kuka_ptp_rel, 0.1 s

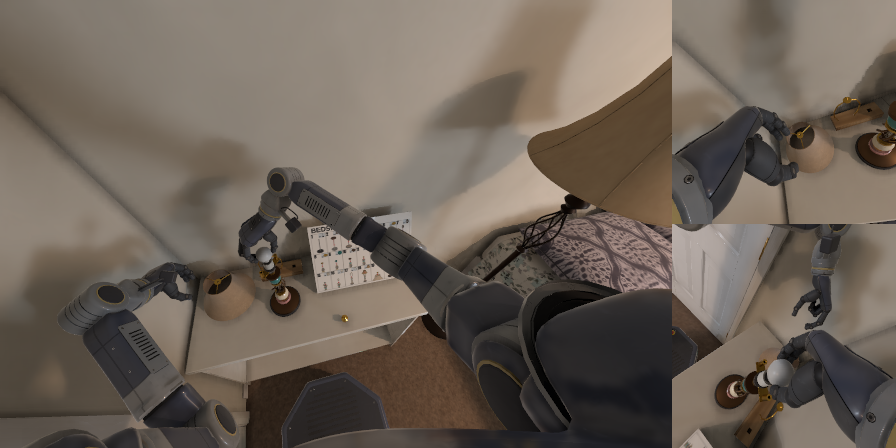R joints -4 58 -47 56 72 -83 -62, 491 107 373, -1 0 -100, -27 96 0, 38, tips 14 20 125, 24 72 126, 6 73 125, -10 41 56, -22 41 51. L joints 17 10 16 103 21 -82 -16, 462 328 323, 4 -20 -98, -99 -17 0, 44, tips 15 -17 124, 24 -76 126, 6 -77 126, -10 -40 66, -21 -39 59. Torso joints 806. Base. Camera 109 -17 922, 62 -15 -77, -23 -97 0

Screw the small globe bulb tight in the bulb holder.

R: PTP_REL {A1 1.45, A2 -2.57, A3 -0.55, A4 4.93, A5 -5.42, A6 2.65, A7 10.01}
R: GRIP(22.9)
L: GRIP(44.5)
